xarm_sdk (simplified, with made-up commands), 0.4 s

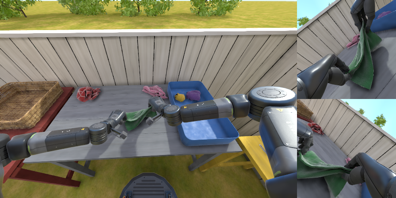R 497 -15 899, 38 18 -91, 81 40 42, 3, tips 15 35 125, 21 53 126, 2 54 127, -12 47 122, -27 49 109. L 448 153 840, 36 -10 -93, -89 25 -38, 0, tips 17 -37 125, 21 -53 126, 5 -50 126, -12 -47 122, -27 -49 109. Base. Head 0 43. Camera 95 1 1385, 70 0 -71, 0 -100 0
right.set_servo_cartesian([497.1, -15.4, 899.2, 155.2, 0.2, 116.1])
right.set_gripper_position(27)
right.move_thumb(15.0, 35.3, 125.0)
right.move_index(21.4, 53.0, 126.4)
right.move_middle(2.0, 53.6, 126.7)
right.move_ring(-12.4, 47.5, 122.1)
right.move_little(-27.2, 48.7, 109.3)
left.set_servo_cartesian([448.5, 153.4, 840.3, -157.9, 0.1, -105.6])
left.set_gripper_position(0)
left.move_thumb(17.2, -37.2, 124.6)
left.move_index(21.0, -52.5, 126.3)
left.move_middle(5.0, -50.2, 125.5)
left.move_ring(-12.1, -47.4, 121.8)
left.move_little(-27.3, -48.7, 109.5)
base.move(0.0, 0.0, 0.0)
head.move(0.0, 42.9)

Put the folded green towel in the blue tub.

right.set_servo_cartesian([496.7, -15.6, 899.1, 155.2, 0.2, 116.2])
right.set_gripper_position(0)
right.move_thumb(19.9, 74.0, 105.5)
right.move_index(18.8, 29.2, 115.7)
right.move_middle(4.7, 40.3, 119.7)
right.move_ring(-12.3, 46.7, 121.7)
right.move_little(-27.1, 48.7, 109.3)
left.set_servo_cartesian([445.0, 151.0, 837.7, -157.8, -0.2, -104.6])
left.move_thumb(20.1, -73.6, 105.9)
left.move_index(18.9, -29.1, 114.9)
left.move_middle(4.7, -40.7, 119.9)
left.move_ring(-12.1, -47.3, 121.7)
left.move_little(-28.0, -49.6, 109.4)
